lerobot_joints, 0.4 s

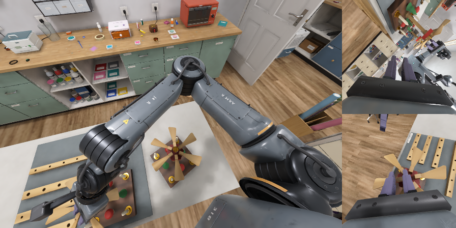R joints 95 11 -89 113 -47 -4 -79, 334 204 271, -3 70 -72, 100 4 1, 23. L joints -29 116 -28 87 -30 97 -59, 266 496 205, -19 -93 -31, 45 -36 82, 19. Torso joints 442. Base. Camera 209 -47 719, 37 -35 -86, -69 -72 0
{"right_j1.pos": 94.7, "right_j2.pos": 10.5, "right_j3.pos": -88.5, "right_j4.pos": 113.1, "right_j5.pos": -47.0, "right_j6.pos": -3.5, "right_j7.pos": -79.4, "right_grip.pos": 24, "left_j1.pos": -29.4, "left_j2.pos": 115.7, "left_j3.pos": -27.8, "left_j4.pos": 86.7, "left_j5.pos": -30.4, "left_j6.pos": 97.2, "left_j7.pos": -58.6, "left_grip.pos": 20, "t1.pos": 441.5, "forward.pos": 0.0, "left.pos": 0.0, "turn_left.pos": 0.0}

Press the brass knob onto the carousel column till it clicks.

{"right_j1.pos": 97.8, "right_j2.pos": 14.3, "right_j3.pos": -84.9, "right_j4.pos": 116.3, "right_j5.pos": -49.6, "right_j6.pos": 0.3, "right_j7.pos": -76.5, "right_grip.pos": 24, "left_j1.pos": -28.6, "left_j2.pos": 113.3, "left_j3.pos": -25.7, "left_j4.pos": 83.9, "left_j5.pos": -31.4, "left_j6.pos": 98.3, "left_j7.pos": -56.3, "left_grip.pos": 20, "t1.pos": 441.5, "forward.pos": 0.0, "left.pos": 0.0, "turn_left.pos": 0.0}
